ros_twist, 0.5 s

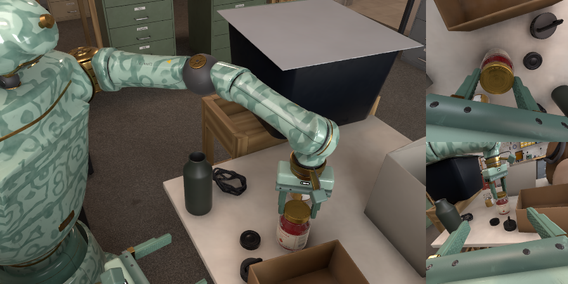R 525 -103 155, 57 82 -10, 82 -57 0, 106. L 703 132 108, 0 0 -100, -99 -15 0, 59. Camera 699 -441 723, -25 74 -62, 95 33 0

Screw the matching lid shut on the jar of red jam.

right_twist: {linear: {x: 0.000, y: 0.000, z: 0.000}, angular: {x: 0.00, y: 0.00, z: 0.00}}
right_gripper: {position: 0.106}
left_twist: {linear: {x: -0.001, y: 0.000, z: -0.001}, angular: {x: 0.02, y: 0.01, z: -1.94}}
left_gripper: {position: 0.049}
